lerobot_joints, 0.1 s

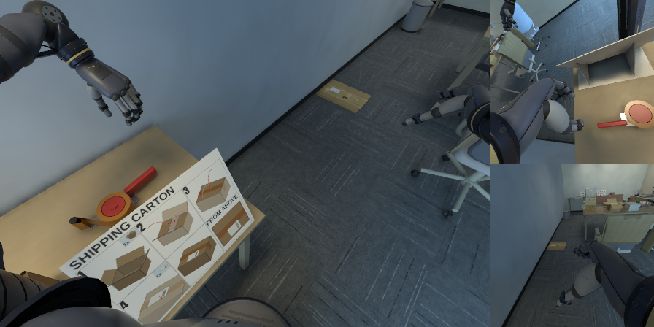R joints 37 57 -25 121 29 -74 95, 601 -300 410, 56 40 -73, 71 -69 17, 96, tips 15 -13 123, 21 105 125, 4 106 126, -13 107 122, -28 105 102. L joints 88 66 -84 71 119 -96 -89, 503 432 342, -2 11 -99, 14 98 10, 51, tips 15 -14 124, 21 -79 125, 4 -80 125, -12 -81 122, -28 -82 109. Torso joints 790. Base. Head 12 53. Camera 126 15 734, 59 12 -80, 20 -98 0
{"right_j1.pos": 36.6, "right_j2.pos": 56.9, "right_j3.pos": -24.6, "right_j4.pos": 120.8, "right_j5.pos": 29.3, "right_j6.pos": -73.7, "right_j7.pos": 95.4, "right_grip.pos": 100, "right_thumb_x.pos": 14.7, "right_thumb_y.pos": -12.6, "right_thumb_z.pos": 122.8, "right_index_x.pos": 20.9, "right_index_y.pos": 104.5, "right_index_z.pos": 124.6, "right_middle_x.pos": 3.6, "right_middle_y.pos": 106.5, "right_middle_z.pos": 125.5, "right_ring_x.pos": -12.8, "right_ring_y.pos": 107.3, "right_ring_z.pos": 121.9, "right_little_x.pos": -28.5, "right_little_y.pos": 104.7, "right_little_z.pos": 102.0, "left_j1.pos": 88.3, "left_j2.pos": 65.7, "left_j3.pos": -84.2, "left_j4.pos": 70.7, "left_j5.pos": 119.0, "left_j6.pos": -96.4, "left_j7.pos": -89.4, "left_grip.pos": 53, "left_thumb_x.pos": 15.3, "left_thumb_y.pos": -14.1, "left_thumb_z.pos": 124.5, "left_index_x.pos": 20.6, "left_index_y.pos": -79.4, "left_index_z.pos": 125.4, "left_middle_x.pos": 4.1, "left_middle_y.pos": -79.8, "left_middle_z.pos": 125.2, "left_ring_x.pos": -12.4, "left_ring_y.pos": -80.6, "left_ring_z.pos": 121.8, "left_little_x.pos": -27.6, "left_little_y.pos": -81.8, "left_little_z.pos": 109.3, "t1.pos": 790.3, "forward.pos": 0.0, "left.pos": 0.0, "turn_left.pos": 0.0, "pan.pos": 11.6, "tilt.pos": 52.7}

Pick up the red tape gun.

{"right_j1.pos": 35.9, "right_j2.pos": 57.6, "right_j3.pos": -24.0, "right_j4.pos": 121.4, "right_j5.pos": 29.6, "right_j6.pos": -73.4, "right_j7.pos": 95.7, "right_grip.pos": 100, "right_thumb_x.pos": 14.7, "right_thumb_y.pos": -12.6, "right_thumb_z.pos": 123.1, "right_index_x.pos": 21.0, "right_index_y.pos": 105.5, "right_index_z.pos": 124.0, "right_middle_x.pos": 3.6, "right_middle_y.pos": 106.7, "right_middle_z.pos": 125.5, "right_ring_x.pos": -12.7, "right_ring_y.pos": 107.3, "right_ring_z.pos": 122.0, "right_little_x.pos": -28.4, "right_little_y.pos": 104.9, "right_little_z.pos": 102.2, "left_j1.pos": 88.3, "left_j2.pos": 66.1, "left_j3.pos": -84.1, "left_j4.pos": 71.7, "left_j5.pos": 119.0, "left_j6.pos": -96.2, "left_j7.pos": -88.9, "left_grip.pos": 53, "left_thumb_x.pos": 15.2, "left_thumb_y.pos": -14.4, "left_thumb_z.pos": 124.5, "left_index_x.pos": 20.6, "left_index_y.pos": -79.2, "left_index_z.pos": 125.4, "left_middle_x.pos": 4.1, "left_middle_y.pos": -79.9, "left_middle_z.pos": 125.2, "left_ring_x.pos": -12.5, "left_ring_y.pos": -80.4, "left_ring_z.pos": 121.7, "left_little_x.pos": -27.6, "left_little_y.pos": -81.7, "left_little_z.pos": 109.3, "t1.pos": 790.3, "forward.pos": 24.8, "left.pos": 0.2, "turn_left.pos": 1.0, "pan.pos": 11.7, "tilt.pos": 52.7}
